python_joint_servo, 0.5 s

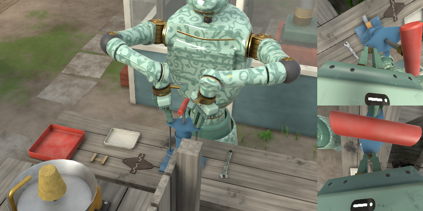R joints 119 22 -99 90 -97 91 -72, 532 -36 247, -1 21 -98, 93 35 7, 12. L joints 119 29 -99 94 137 -92 53, 532 77 249, 0 -21 -98, -61 -77 17, 14. Torso joints 223. Base. Camera 1803 385 1316, -75 -28 -60, -33 94 -2
right.servo_j([2.075, 0.387, -1.721, 1.570, -1.696, 1.594, -1.264])
right.gripper.move(0.012)
left.servo_j([2.082, 0.505, -1.722, 1.645, 2.388, -1.613, 0.925])
left.gripper.move(0.014)
torso.move(0.223)
base.move(0.000, 0.000, 0.000)

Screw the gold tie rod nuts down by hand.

right.servo_j([2.040, 0.395, -1.677, 1.575, -1.747, 1.630, -0.052])
right.gripper.move(0.000)
left.servo_j([1.879, 0.505, -1.453, 1.638, 2.332, -1.855, -0.152])
left.gripper.move(0.000)
